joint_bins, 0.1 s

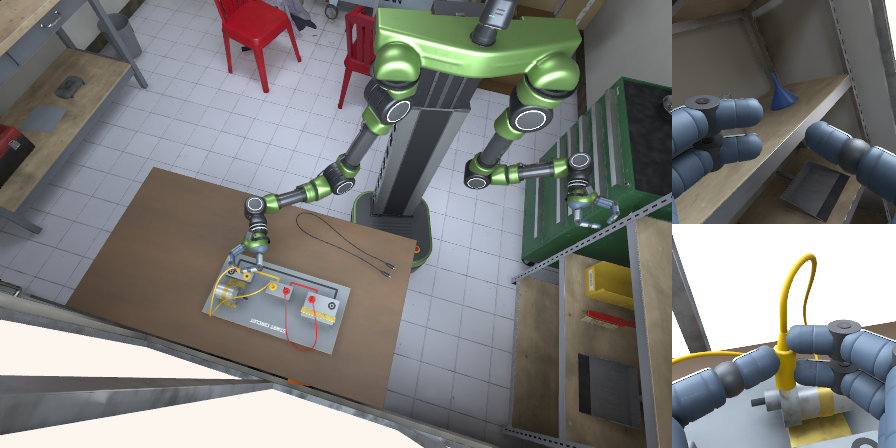R joints 61 18 83 86 -78 14, 556 -679 1009, 91 -40 -4, -40 -92 0, 5, tips 0 -11 127, 12 10 130, -12 12 131. L joints 78 -7 134 82 -98 11, 375 530 1124, 92 37 12, 38 -81 -45, 24, tips 0 21 129, 12 -20 131, -12 -20 131. Torso joints 589. Base. Camera 871 -388 2095, -42 2 -91, -3 100 4

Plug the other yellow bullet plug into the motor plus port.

128 128 122 128 128 120 0 128 128 128 128 128 128 128 128 128 128 128 128 128 128 128 48 128 128 128 128 128 128 128 128 128 128 128 128 128
